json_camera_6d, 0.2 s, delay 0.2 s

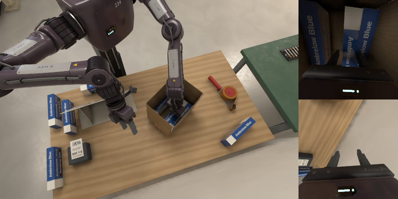R -84 123 630, 27 79 55, 74 20 -65, 56. L 168 84 998, 7 42 90, 73 59 -34, 56. Base. Camera 1069, -3 -38 -92
{"right": {"position": [-0.084, 0.123, 0.630], "rotation": [0.620, -0.585, 0.524, 0.736, 0.200, -0.647], "gripper": 0.056}, "left": {"position": [0.168, 0.084, 0.998], "rotation": [0.680, -0.683, 0.267, 0.730, 0.594, -0.338], "gripper": 0.056}, "base": [0.000, 0.000, 0.000]}

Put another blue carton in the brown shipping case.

{"right": {"position": [-0.083, 0.123, 0.630], "rotation": [0.619, -0.584, 0.524, 0.736, 0.201, -0.646], "gripper": 0.056}, "left": {"position": [0.167, 0.082, 0.998], "rotation": [0.679, -0.684, 0.267, 0.730, 0.594, -0.338], "gripper": 0.056}, "base": [0.000, 0.000, 0.000]}
